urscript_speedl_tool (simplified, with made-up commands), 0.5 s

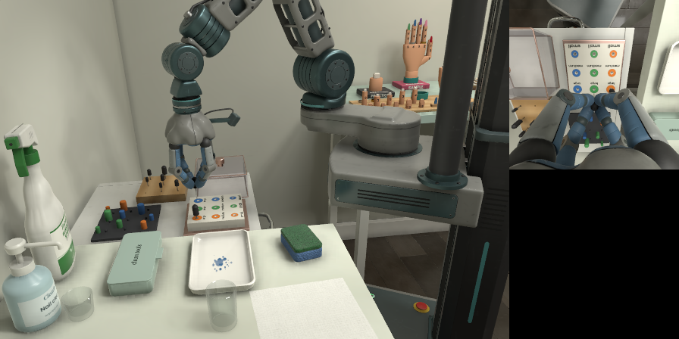R -151 376 829, 0 100 0, -64 0 -77, 8, tips 0 -13 157, 14 0 157, 0 15 157, -14 0 157. Base. Camera 485, -2 40 92, 100 4 0

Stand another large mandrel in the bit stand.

speedl(in_tool([0.000, 0.000, 0.061, 0.00, 0.00, 0.00]), a=5)
rq_move(255)
set_thumb([0.000, 0.000, 0.000])
set_index([0.000, 0.000, 0.000])
set_middle([0.000, 0.000, 0.000])
set_ring([0.000, 0.000, 0.000])
set_base([0.000, 0.000, 0.000])
